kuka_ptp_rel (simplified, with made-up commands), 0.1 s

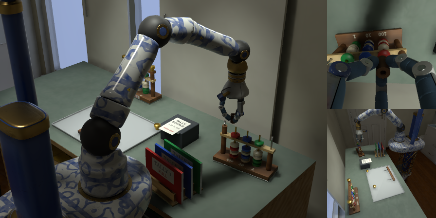R joints -9 41 -27 81 20 63 -85, 591 -74 217, 0 1 -100, 46 89 1, 13, tips 0 -13 146, 13 8 147, -14 8 146. Torso joints 572. Base. Camera -580 -876 1029, 62 61 -49, 70 -72 -1

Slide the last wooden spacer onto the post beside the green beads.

PTP_REL {A1 3.80, A2 2.60, A3 0.83, A4 -5.00, A5 0.10, A6 1.99, A7 -2.80}
GRIP(0.0)
